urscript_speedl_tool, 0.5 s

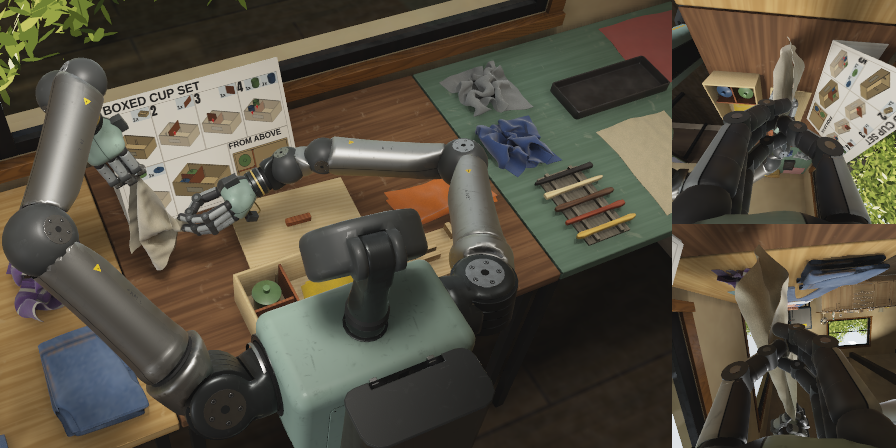R -225 1377 1090, -85 30 -44, 46 -1 -89, 0, tips 0 -6 145, 23 -3 145, 0 8 149, -23 -4 145. L -317 1186 1051, 32 94 14, -42 1 91, 0, tips 0 2 144, 23 -1 145, 0 -11 149, -23 -1 145. Base. Camera 1554, 4 78 62, 100 -5 0

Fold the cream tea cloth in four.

speedl(in_tool([-0.001, 0.000, 0.001, 0.00, 0.00, 0.00]), a=5) # right
rq_move(255) # right
set_thumb([0.000, 0.000, 0.000]) # right
set_index([0.000, 0.000, 0.000]) # right
set_middle([0.000, 0.000, 0.000]) # right
set_ring([0.000, 0.000, 0.000]) # right
speedl(in_tool([0.000, 0.000, 0.000, 0.00, 0.00, 0.00]), a=5) # left
rq_move(255) # left
set_thumb([0.000, 0.000, 0.000]) # left
set_index([0.000, 0.000, 0.000]) # left
set_middle([0.000, 0.000, 0.000]) # left
set_ring([0.000, 0.000, 0.000]) # left
set_base([0.000, 0.000, 0.000])
